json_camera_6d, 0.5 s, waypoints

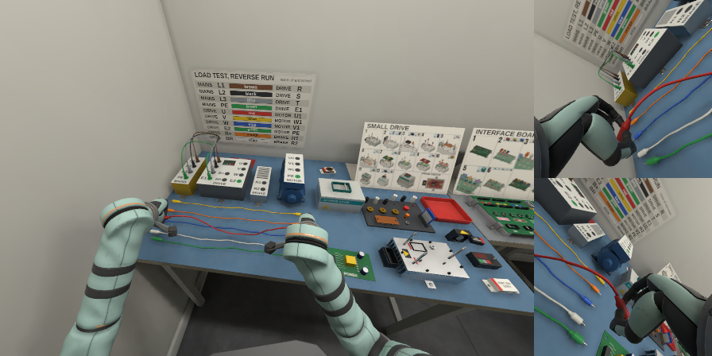R 111 164 518, 16 65 74, 25 -75 61, 2, tips 15 29 90, 16 49 91, 5 38 52. L -323 129 556, -24 65 72, 10 75 -65, 2, tips 15 -28 90, 15 -48 92, 5 -38 53. Base. Head -7 36. Camera 602, 1 -75 -66
{"right": {"position": [0.111, 0.164, 0.518], "rotation": [-0.955, -0.083, 0.284, 0.247, -0.754, 0.609], "gripper": 0.002, "thumb": [0.015, 0.029, 0.090], "index": [0.016, 0.049, 0.091], "middle": [0.005, 0.038, 0.052]}, "left": {"position": [-0.323, 0.129, 0.556], "rotation": [0.965, 0.084, 0.249, 0.102, 0.754, -0.649], "gripper": 0.002, "thumb": [0.015, -0.028, 0.090], "index": [0.015, -0.048, 0.092], "middle": [0.005, -0.038, 0.053]}, "base": [0.000, 0.000, 0.000], "head": [-0.121, 0.620]}

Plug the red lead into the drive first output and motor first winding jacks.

{"right": {"position": [0.115, 0.070, 0.542], "rotation": [-0.851, -0.523, 0.053, 0.468, -0.707, 0.530], "gripper": 0.000, "thumb": [0.017, 0.046, 0.080], "index": [0.019, 0.033, 0.080], "middle": [0.005, 0.037, 0.053]}, "left": {"position": [-0.242, 0.050, 0.574], "rotation": [0.929, -0.359, 0.089, 0.338, 0.728, -0.596], "gripper": 0.000, "thumb": [0.017, -0.042, 0.083], "index": [0.019, -0.035, 0.082], "middle": [0.005, -0.037, 0.054]}, "base": [0.000, 0.000, 0.000], "head": [-0.120, 0.621]}
